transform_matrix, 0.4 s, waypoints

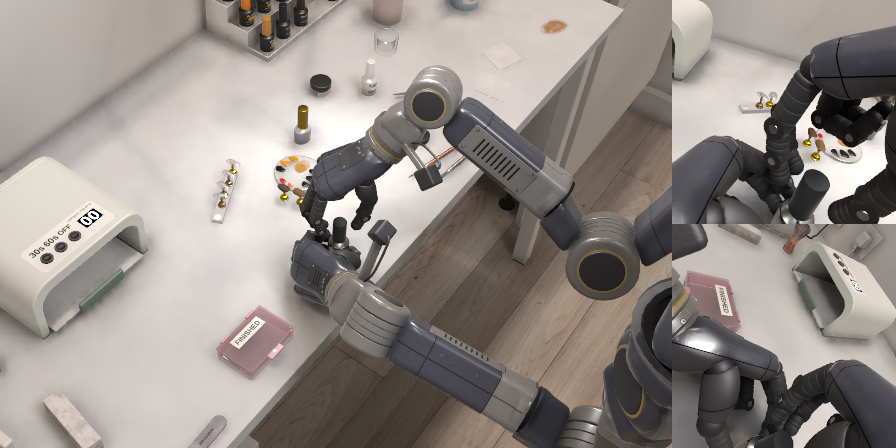R 562 49 70, 0 -1 -100, 68 73 -1, 30, tips 15 24 124, 24 70 126, 7 69 126, -10 41 66, -22 39 59. L 562 55 22, 21 -78 -59, -97 -26 0, 24, tips 16 -26 124, 24 -65 125, 7 -65 125, -10 -43 56, -22 -42 51. Camera 95 770 1052, 36 -55 -75, -81 -59 4
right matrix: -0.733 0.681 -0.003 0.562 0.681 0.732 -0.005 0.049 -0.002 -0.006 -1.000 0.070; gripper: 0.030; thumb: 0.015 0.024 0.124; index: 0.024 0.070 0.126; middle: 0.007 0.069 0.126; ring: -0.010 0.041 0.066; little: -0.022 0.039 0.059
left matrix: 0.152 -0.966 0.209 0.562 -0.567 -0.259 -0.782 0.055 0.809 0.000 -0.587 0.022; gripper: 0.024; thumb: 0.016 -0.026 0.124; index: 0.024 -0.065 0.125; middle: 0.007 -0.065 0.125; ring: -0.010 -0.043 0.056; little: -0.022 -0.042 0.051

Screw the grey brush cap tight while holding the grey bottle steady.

right matrix: -0.999 0.037 -0.005 0.562 0.037 0.999 -0.001 0.050 0.005 -0.001 -1.000 0.070; index: 0.024 0.070 0.125; middle: 0.007 0.069 0.125; little: -0.021 0.039 0.059
left matrix: 0.153 -0.966 0.209 0.563 -0.568 -0.259 -0.781 0.055 0.809 0.001 -0.588 0.021; gripper: 0.010; thumb: 0.017 -0.052 0.116; index: 0.022 -0.052 0.121; middle: 0.006 -0.053 0.120; ring: -0.011 -0.043 0.056; little: -0.021 -0.041 0.051
